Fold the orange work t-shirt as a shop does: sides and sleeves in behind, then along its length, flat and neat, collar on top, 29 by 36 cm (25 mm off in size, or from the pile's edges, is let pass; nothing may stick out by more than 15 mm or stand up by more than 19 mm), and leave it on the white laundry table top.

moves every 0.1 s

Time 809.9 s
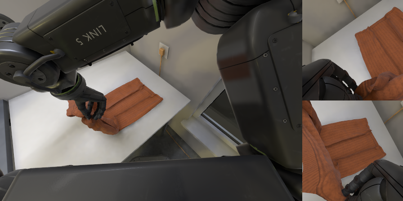C557 R452575286480587454536550579000t511533605i522540605m502542605r490538602l477540592e525505296 L409579332484596476449471419000t513466605i517451604m502457607r489461602l477460591e376538256 E497556

hold
R501500499
hold
R502500500
R504500502 L504499502499500500500
R507500505 L507500505
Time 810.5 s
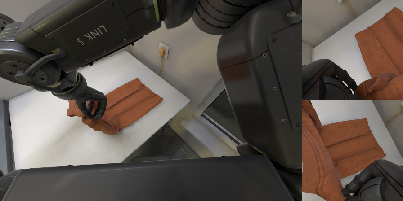C557 R452575286480587454535550579000t511533605i522540605m502542605r490538602l477540592e526505296 L409579332484595475449470420000t513466605i517451604m502457607r489461602l477460591e376538256 E497556

R510501508 L510500508
R513501510 L512501509499500501500e507491513
R514502511 L513501510499500501500
R515503511501500500500 L513502511499500501500
R515504513 L514503512499500501500
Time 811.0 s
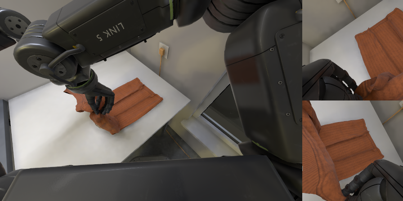C557 R457576291480587455535550579000t511533605i522540605m502542605r490538602l477540592e530505298 L413579337483595473449468420000t513466605i517451604m502457607r489461602l477460591e379534262 E497556

R515505513e515510513 L515504513499500501500
R516506514e516512514 L516505513498500501500
R517507515500501500500 L516506514498500501500
R518508515 L517507514498500501500
R517509515 L517508514498500501500
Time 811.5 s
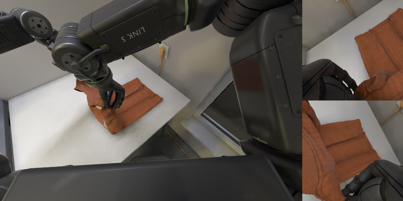C557 R464579298479587455536550579000t511533605i522540605m502542605r490538602l477540592e537509303 L420582343481594470449465421000t514466605i517451604m502457607r489461602l477460591e383532270 E497556

R517512514e513501504 L517510514498500502500
R517514514e511497500 L517513514498500502500
R518515515e510498501 L517514514498500502500
R518516515e511503504 L517515514498500502500
R517517515e512506506 L516515514498500502500
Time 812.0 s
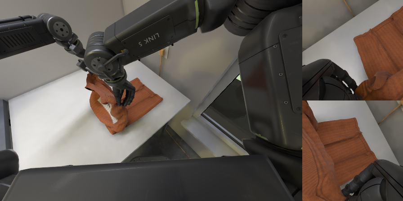C557 R471585305480587455536550579000t511533605i522540605m502542605r490538602l477540592e542509304 L426588350479592466450460423000t514466605i517451604m502457607r489461602l477460591e390532280 E497556

R517518514 L517516514498500502500
R517517513 L516516513498500501500
R517517512500500500500 L516516512498500501500
R516517512 L516515511498500502500
R515518512499500501500 L515515511498500502500
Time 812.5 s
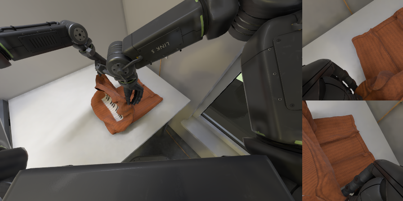C557 R477593311479587455536550579000t511533605i522540605m502542605r490538602l477540592e547512307 L433595355477590463451456424000t514466605i517451604m502457607r489461602l477460591e397534288 E497556

R515518511 L515515511498500502500
R515517511 L514515511
R514516510 L514515510498500501500e519507516
R514515510499500500500 L513514509e518507515
R513514509 L512514508498500502500e519506514
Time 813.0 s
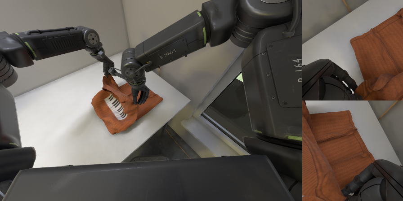C557 R482600315479586453535551578000t511533605i522540605m502542605r490538602l477540592e552517310 L438601360475588460452453426000t514466605i517451604m502457607r489461602l477460591e404537295 E497556

R512514508 L512513507
R511513507500500501500 L511512506
R510511507e511514506 L510510506499500501500
R510510506e512516506 L509509505
R508509505499500500500e510516506 L508508504499500501500
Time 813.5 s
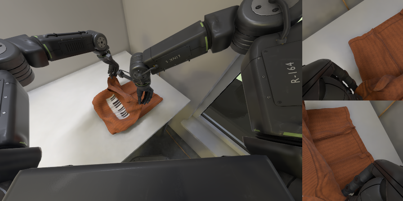C557 R487606319478585453535552578000t511533605i522540605m502542605r490538602l477540592e556522312 L442607363474587458453451427000t514466605i517451604m502457607r489461602l477460591e410539300 E497556

R506506503e507512504 L505505502
hold
R501500499
hold
hold
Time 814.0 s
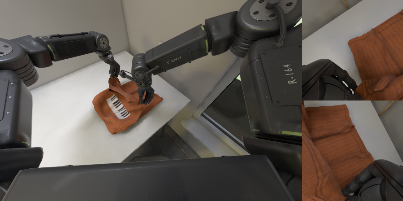C557 R488607320478585452535553577000t511533605i522540605m502542605r490538602l477540592e557525313 L443608364473587458453450427000t514466605i517451604m502457607r489461602l477460591e411540301 E497556

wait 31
R502501501 L502501501
R504503504499500501500 L504502504
R505505506 L506504506499500501500
R506507507498500501500 L508506507
R507508508498500501500 L508507508499500501500
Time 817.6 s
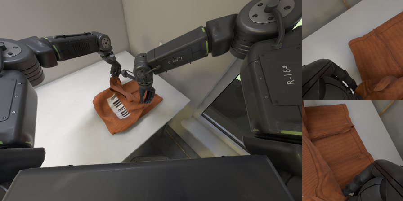C557 R489609322478584451534554577000t511533605i522540605m502542605r490538602l477540592e559526313 L444610366473586457453449428000t514466605i517451604m502457607r489461602l477460591e415542302 E497556

R508510508498500501500 L508508509499500501500
R508511508498500501500 L508509509
R508512508498500501500 L509510509499500501500
R507512507498500502500 L509511508
R507513507498500502500 L509512508499500501500
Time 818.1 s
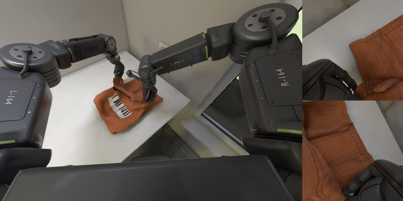C557 R492613325476582448533557575000t511533605i522540605m502542605r490538602l477540592e561531314 L447614370472585455454447429000t514466605i517451604m502457607r489461602l477460591e422547306 E497556

R507513506 L509512507499500501500
R507514505498500501500 L509513506499500502500
R507513504 L508513504499500502500
R507514503 L507513503
R506513502499500500500 L507512502499500501500
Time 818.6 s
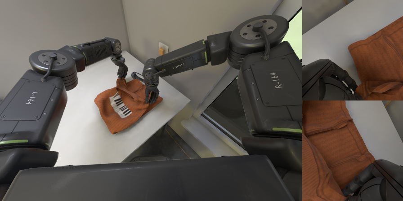C557 R494619328475580445532560573000t511533605i522540605m502542605r490538602l477540592e563536315 L450620373470583454455445430000t514466605i517451604m502457607r489461602l477460591e431553309 E497556

R505512501 L507511501
R504510501499500501500 L506510501
R504508500 L505508500499500501500
R503505500
L502502498
